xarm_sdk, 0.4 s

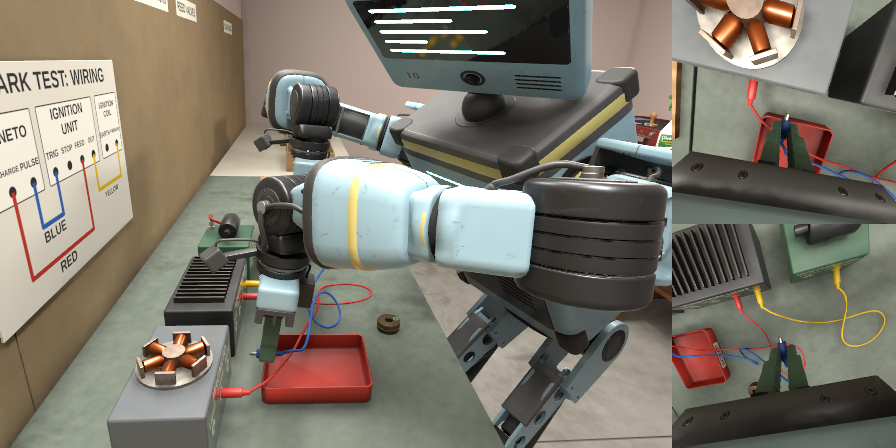R 423 -123 154, 9 -3 -100, -35 -94 0, 10. L 556 110 67, 14 -5 -99, -34 -94 0, 11. Base. Camera 691 591 436, -40 -85 -35, -91 42 4
right.set_servo_cartesian([422.7, -122.7, 154.4, -179.8, -5.2, -20.4])
right.set_gripper_position(80)
left.set_servo_cartesian([556.4, 110.3, 66.7, -179.8, -8.5, -20.0])
left.set_gripper_position(82)
base.move(0.0, 0.0, 0.0)

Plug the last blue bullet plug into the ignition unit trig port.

right.set_servo_cartesian([422.5, -123.0, 155.0, -179.8, -5.2, -20.4])
right.set_gripper_position(0)
left.set_servo_cartesian([567.7, 106.0, 55.2, -179.8, -8.8, -20.0])
left.set_gripper_position(0)
base.move(0.0, -0.1, 0.0)
